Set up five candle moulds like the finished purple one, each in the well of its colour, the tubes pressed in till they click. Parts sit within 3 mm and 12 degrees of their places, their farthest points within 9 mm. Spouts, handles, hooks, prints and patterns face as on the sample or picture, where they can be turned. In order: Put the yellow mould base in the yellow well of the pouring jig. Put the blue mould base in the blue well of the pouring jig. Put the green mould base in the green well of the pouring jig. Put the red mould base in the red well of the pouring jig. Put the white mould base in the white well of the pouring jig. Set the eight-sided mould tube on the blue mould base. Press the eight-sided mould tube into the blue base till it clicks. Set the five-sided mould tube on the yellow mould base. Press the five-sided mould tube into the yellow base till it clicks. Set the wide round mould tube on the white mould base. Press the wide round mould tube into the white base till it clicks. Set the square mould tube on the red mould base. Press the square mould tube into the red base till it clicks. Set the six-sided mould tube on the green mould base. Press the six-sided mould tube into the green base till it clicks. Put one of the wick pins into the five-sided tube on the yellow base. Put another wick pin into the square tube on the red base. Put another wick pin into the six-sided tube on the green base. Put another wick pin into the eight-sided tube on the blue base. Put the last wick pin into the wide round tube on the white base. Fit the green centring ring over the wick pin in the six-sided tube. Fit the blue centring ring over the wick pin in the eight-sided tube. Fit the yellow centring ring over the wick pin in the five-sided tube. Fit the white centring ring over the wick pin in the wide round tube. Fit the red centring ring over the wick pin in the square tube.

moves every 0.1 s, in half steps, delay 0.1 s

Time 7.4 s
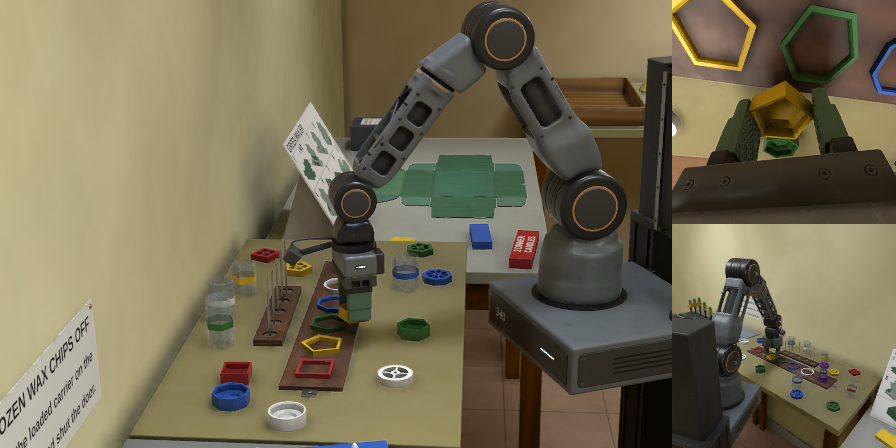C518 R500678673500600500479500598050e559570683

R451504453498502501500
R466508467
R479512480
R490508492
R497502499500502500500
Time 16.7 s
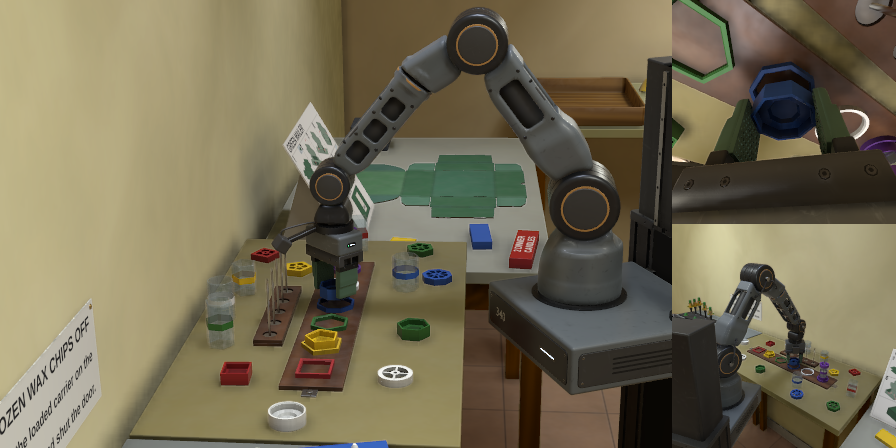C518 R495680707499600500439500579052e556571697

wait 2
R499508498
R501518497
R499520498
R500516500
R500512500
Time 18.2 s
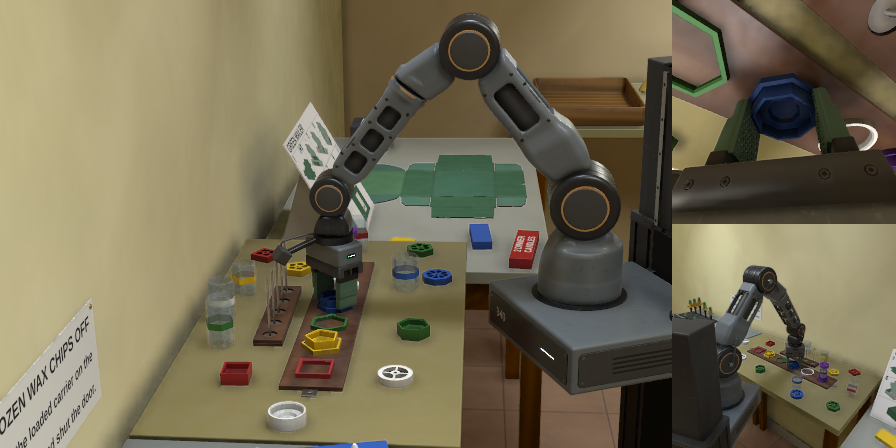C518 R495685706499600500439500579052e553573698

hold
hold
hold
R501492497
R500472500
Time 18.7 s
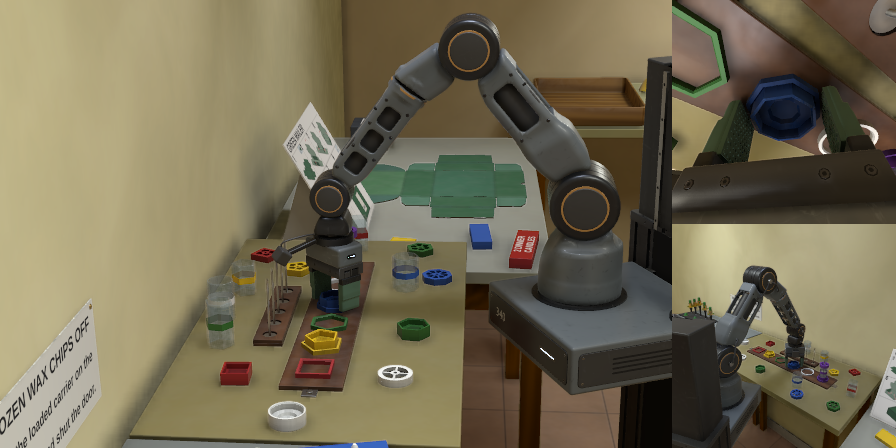C518 R495685706499600499439500579067e553573698

R506456494
R517448485500498500500
R533456469500496500500
R551470453500494500500
R563488441500494500500
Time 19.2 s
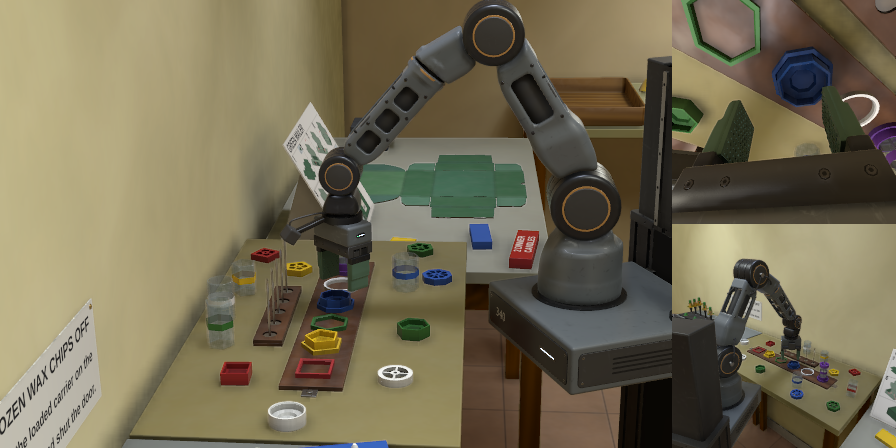C518 R502674699499600500437500577067e565566694

R567500436500494500500
R567508436499494498500
R568514438499494498500
R564516443500494500500
R554516451500494500500
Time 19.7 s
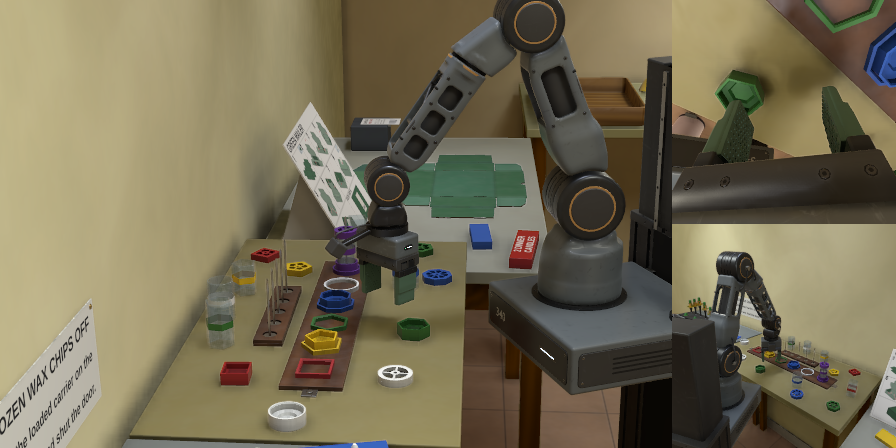C518 R519675684499600500433500574067e575562689

R538518463499494498500
R523518477499496498500
R513514487
R507506496500498500500
hold
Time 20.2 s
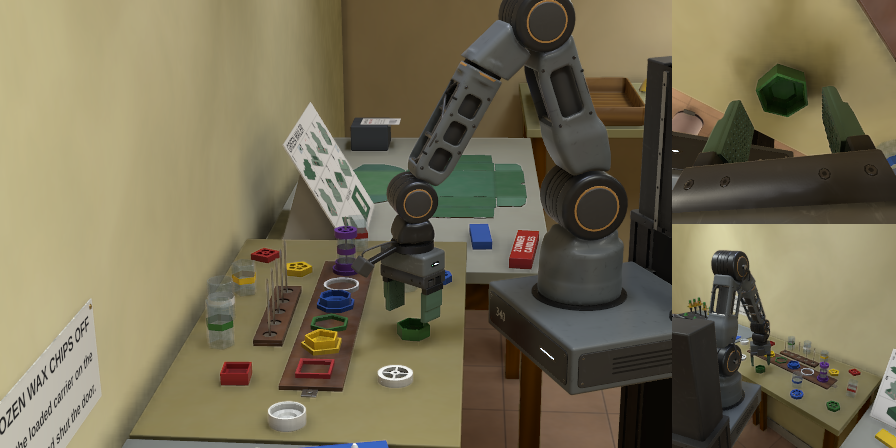C518 R527679677500600500430500572067e577561686

hold
R499518498
R499534498
R498536501
R500528500
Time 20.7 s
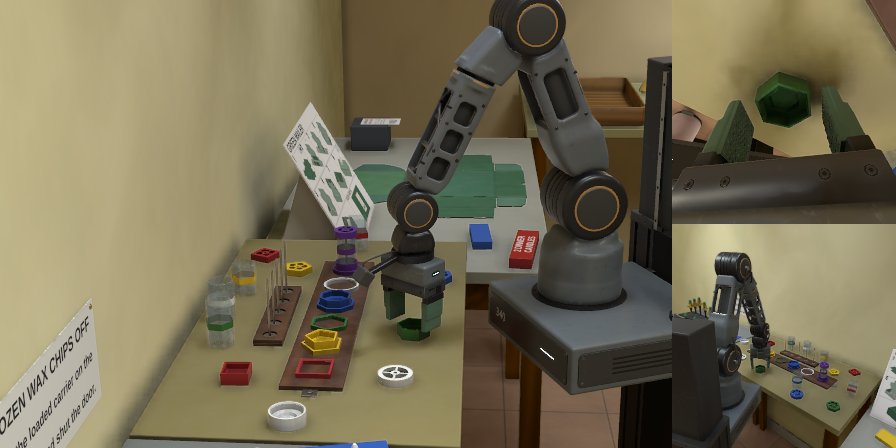C518 R527685677500600500430500571067e572563685

R500516500
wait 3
R500500500500500500460
R500500500500500500460
R500500500500500500460
hold
hold
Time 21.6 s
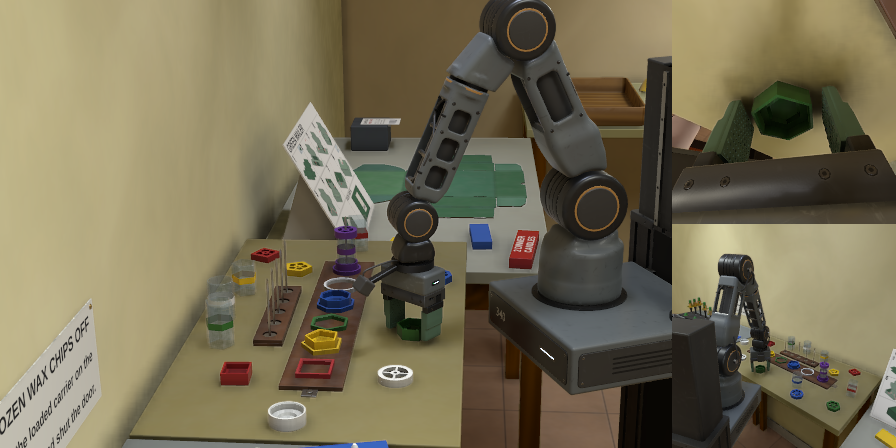C518 R527687677500600500430500571067e569564685

hold
R500500500500500500460
R500500500500500500460
R500500500500500500490
R500500500500500500490
R500492500500500500490
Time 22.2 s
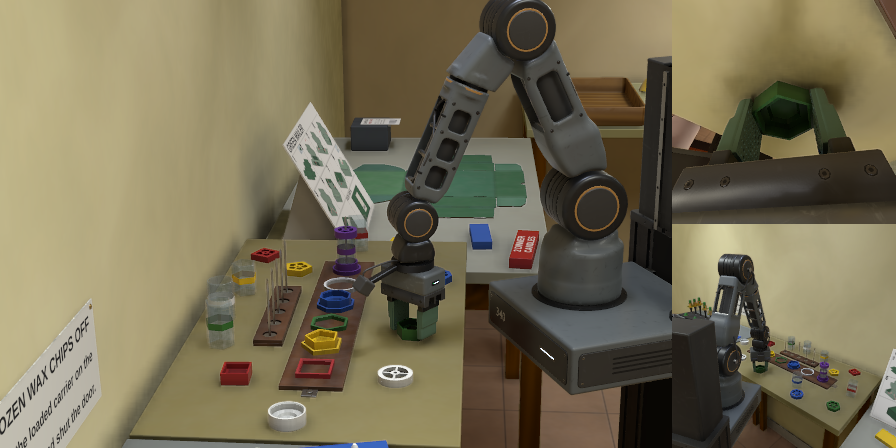C518 R527687677500600500430500571048e569564685

R500480500
R488472503500504500500
R464472510500510500500
R439476515499516498500
R424482518499520498500
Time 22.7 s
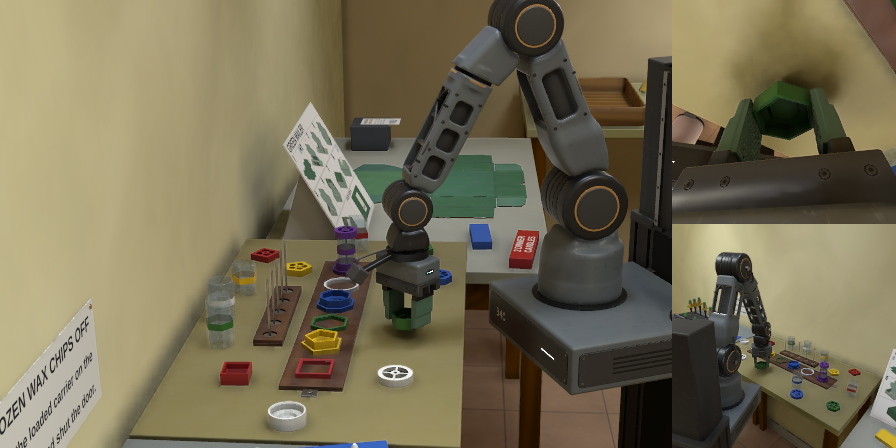C518 R522681678500600500433500575048e571563686

R415486518500522500500
R412490520501524502500
R416496520501524502500
R429500517500522500500
R447504513500520500500
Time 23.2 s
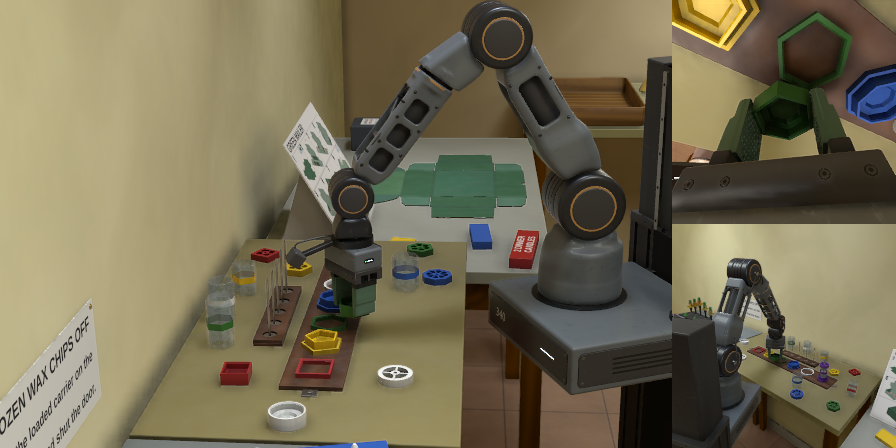C518 R501679682500600500449500586048e561568687

R466510509501516502500
R481510504501512502500
hold
hold
hold
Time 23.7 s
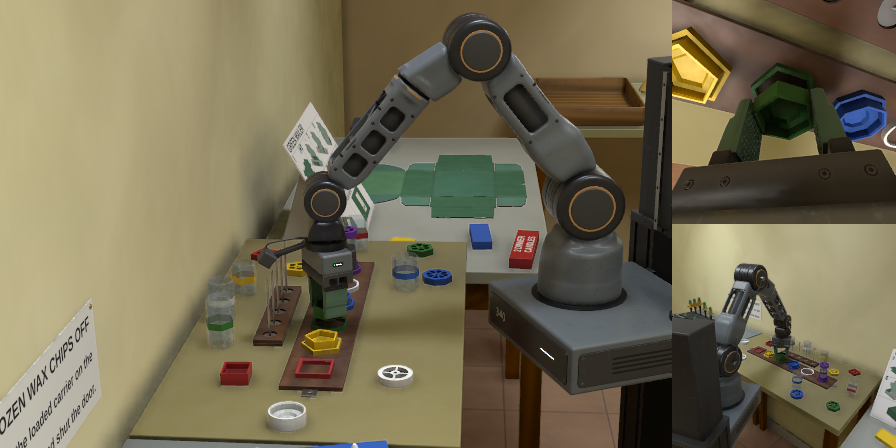C518 R492680684500600500461500592048e554572688

R500510500
R500518500
R500518500498500501500
R500514500
R500514500
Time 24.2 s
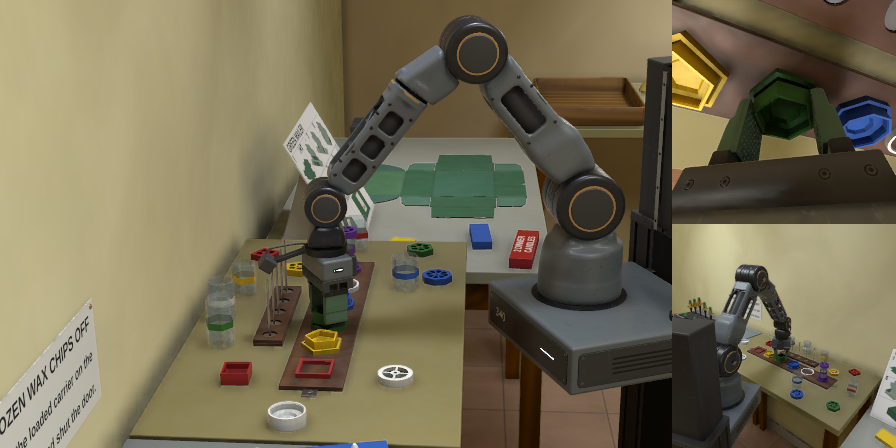C518 R492683684500600499461500592048e553573688

R500512500
hold
hold
R500502500500500500514
hold
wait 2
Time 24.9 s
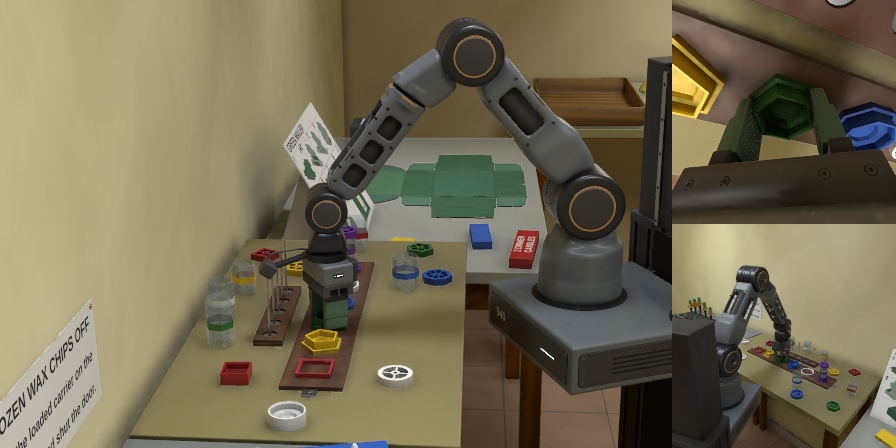C518 R492685684499600499461500592048e552574688

hold
hold
hold
hold
R502492499
R502476499
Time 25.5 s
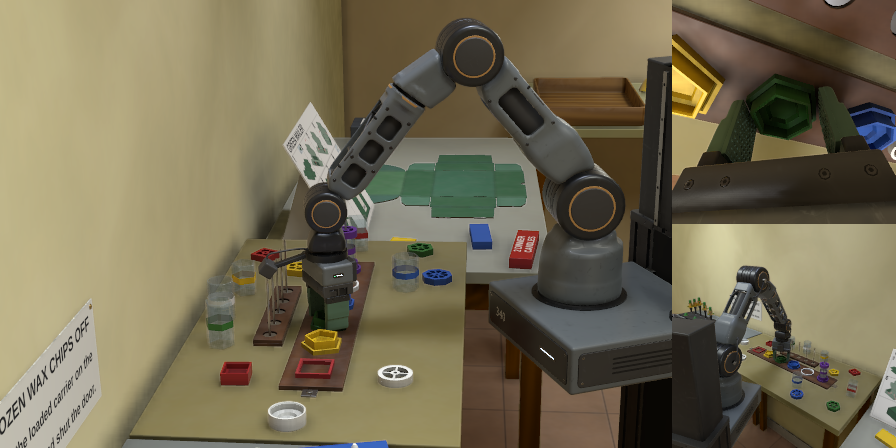C518 R492685685499600499461500592062e552574688

R499454498500502500500
R497436495500506500500
R489424486500510500500
R477418474500514500500
R465426458500516500500
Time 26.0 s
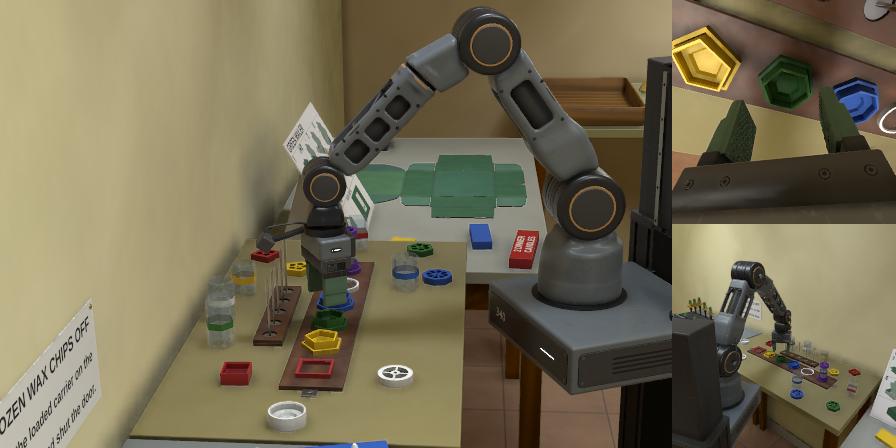C518 R491669682499600499466500594062e560568687

R453444442500514500500
R444464431500514500500
R440482427499514498500
R438494423499514498500
R438498423500516500500
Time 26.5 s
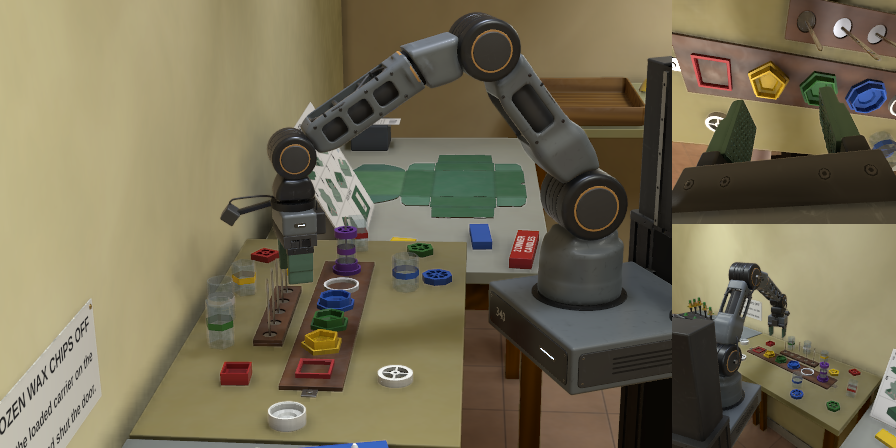C518 R479658667500600499478501598062e555572682

R438506423501516502500
R439518425498514501500
R445536432498514501500
R454558443498514501500
R465570458498514501500
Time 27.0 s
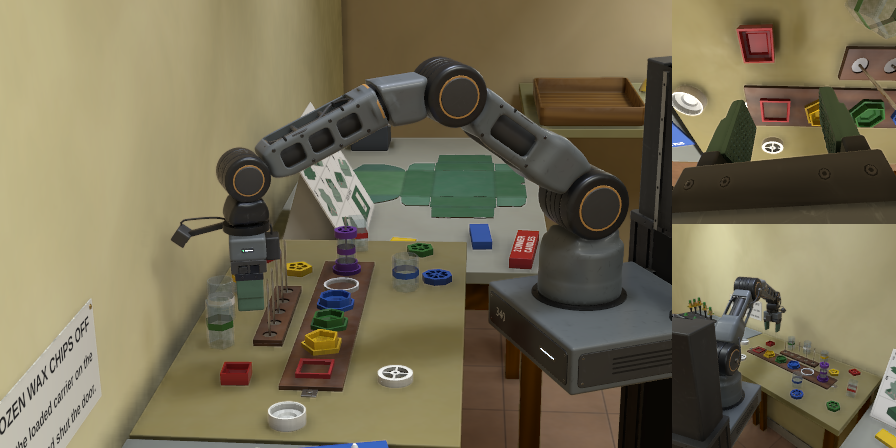C518 R462661646500600499493501600062e540588671

R480574475500514500500
R491562489501514502500
R496544498499512503500
R498524501498508501500
R498510501
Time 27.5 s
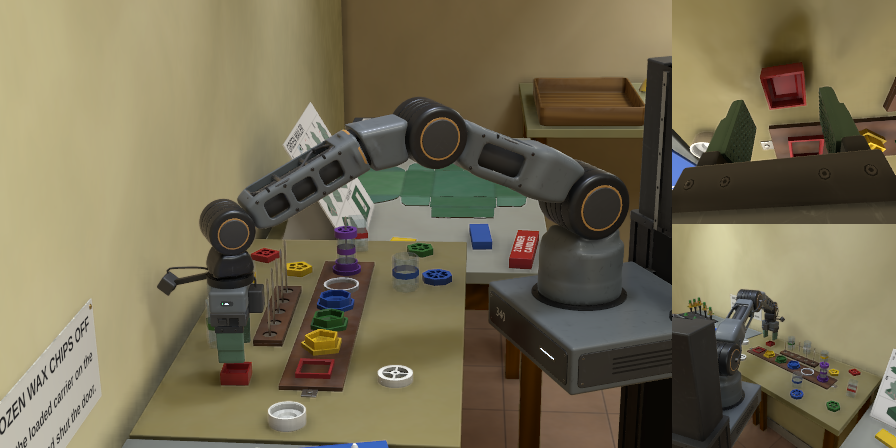C518 R457678639500600499506501600062e533601667

R500502500
hold
hold
R501518502
R501534502
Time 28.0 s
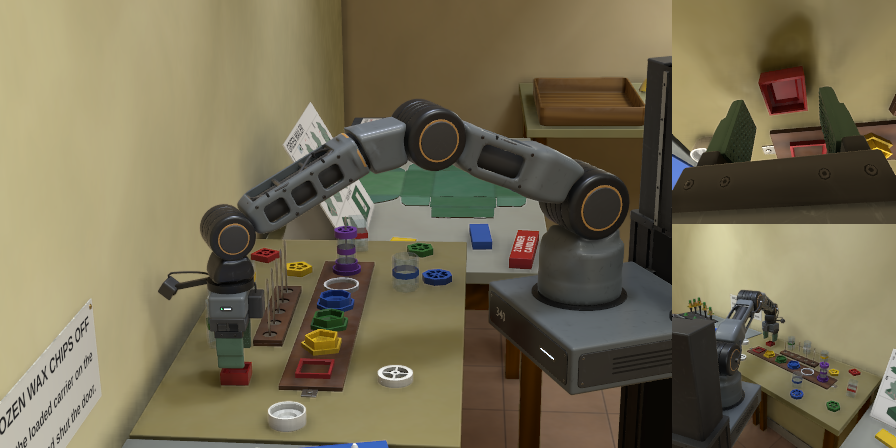C518 R457680639500600499507501600062e533601667

R500536500
R500528500
R500516500
hold
hold
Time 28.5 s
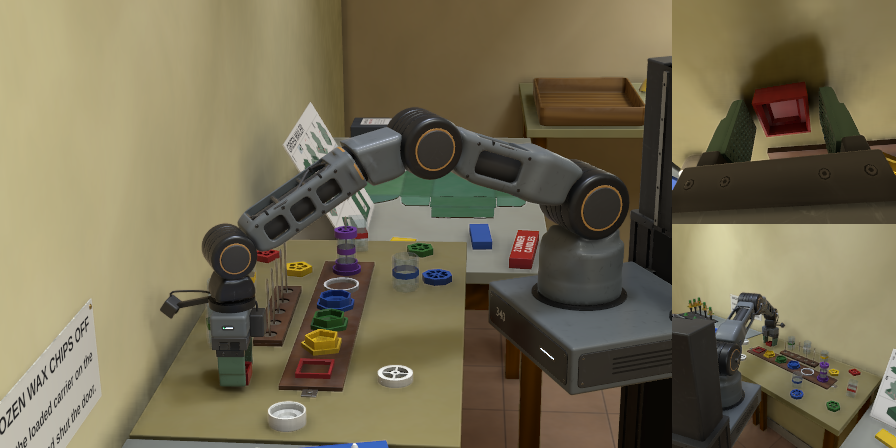C518 R457687639500600499507501600062e532605666

R500500500500500500460
R500500500500500500460
R500500500500500500460
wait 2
R500500500500500500460
R500500500500500500460
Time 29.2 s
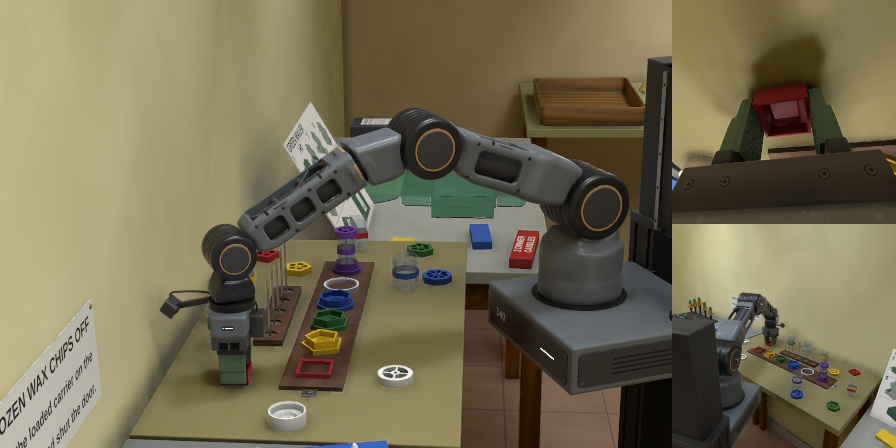C518 R457687639500600499507501600042e532605666

R500500500500500500490
R500498500500500500490
R500486500500500500490
R505474501
R530468503
R558470503500502500500
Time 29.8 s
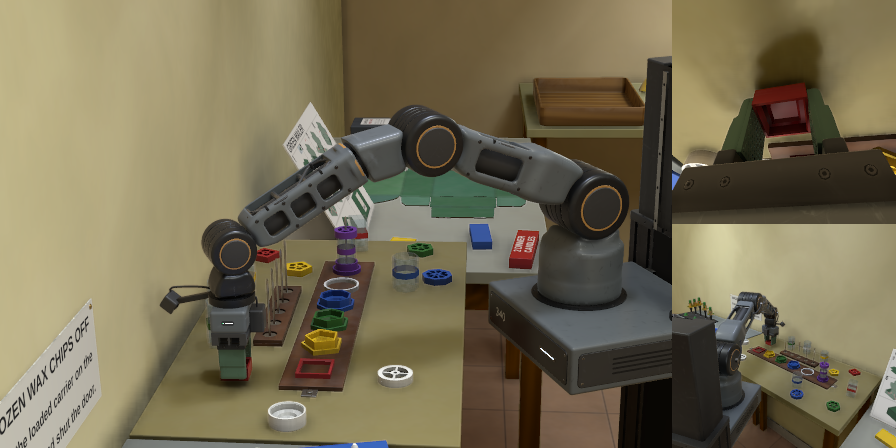C518 R459684639500600499507501600042e534600667

R584474503
R596482505502504499500
R592490505
R578498505501504497500
R553506503499504498500
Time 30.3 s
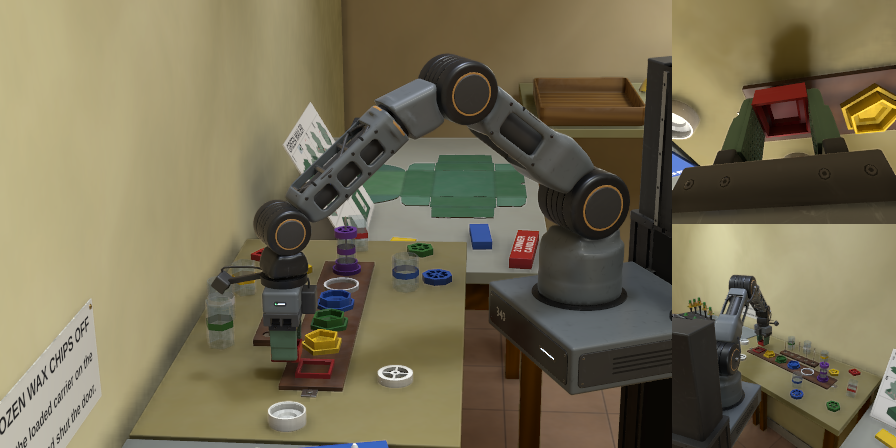C518 R479679641499600499510501600042e546583668

R531512500
R514508501500502500500
R504504500
R500500500
hold
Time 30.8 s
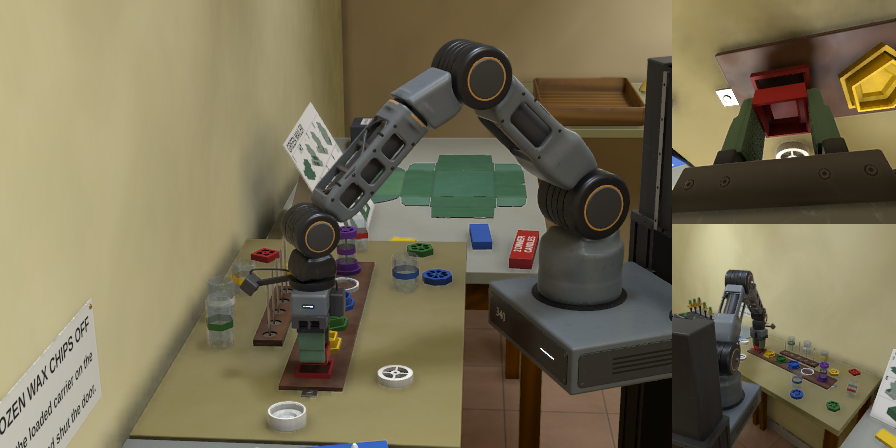C518 R487680641500600499512501599042e550579669

hold
R500510500
R500518500
R500518500
R500514500
R500512500
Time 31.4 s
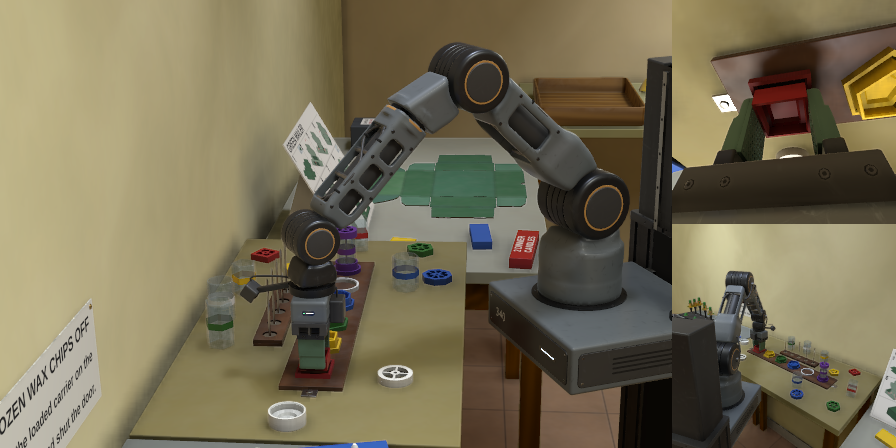C518 R487684641500600499512501599042e548581668

R500510500
R500506500
hold
hold
R500502500500500500529
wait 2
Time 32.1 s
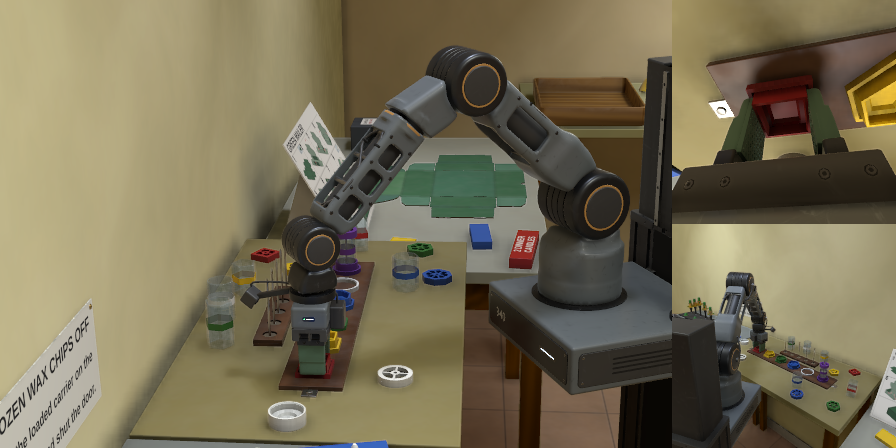C518 R487685641500600499512501599042e548581668

hold
hold
hold
hold
hold
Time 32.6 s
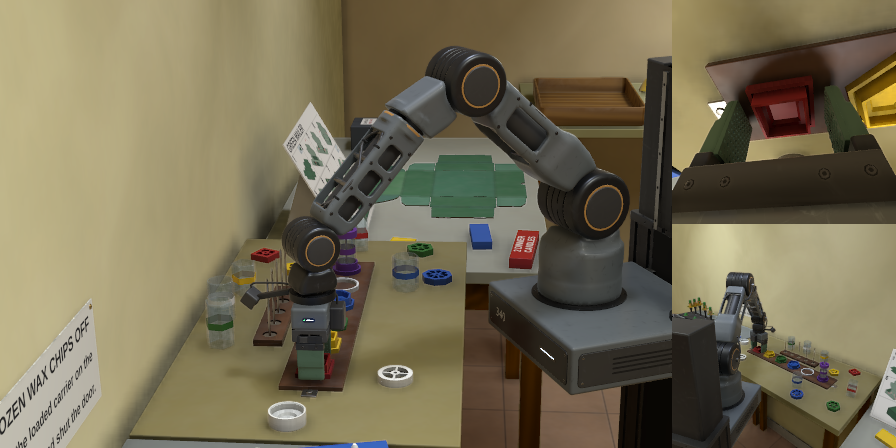C518 R487686641500600499512501599071e548582668

R500488500
R500472500
R497456490
R493446474
R487454447
